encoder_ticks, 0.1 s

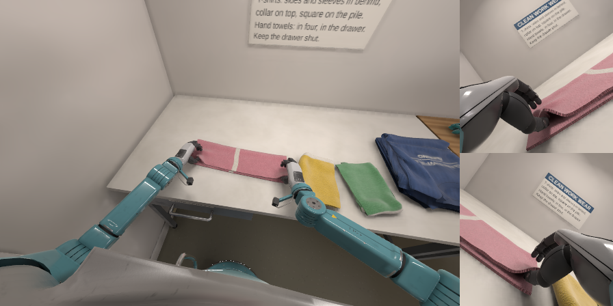R joints 28 37 -63 103 -38 -49 96, 524 -145 852, 57 15 -80, 82 -2 58, 31, tips 15 24 124, 21 70 125, 4 70 125. L joints 7 27 -18 97 1 -20 35, 550 235 851, 56 -19 -81, -82 3 -57, 30, tips 15 -24 124, 21 -70 125, 4 -70 125. Torso joints 344. Base. Head 10 50. Camera 132 14 1396, 63 11 -77, 18 -98 0
2366,2475,1331,3219,1613,1485,3136,31,15,24,124,21,70,125,4,70,125,2130,2354,1848,3156,2056,1824,2447,30,15,-24,124,21,-70,125,4,-70,125,344,0,0,2048,2163,2617

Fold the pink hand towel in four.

2365,2479,1332,3226,1615,1482,3133,30,15,24,124,21,69,125,4,70,125,2126,2357,1850,3164,2057,1820,2448,30,15,-24,124,21,-70,126,4,-69,125,344,0,0,2048,2162,2617
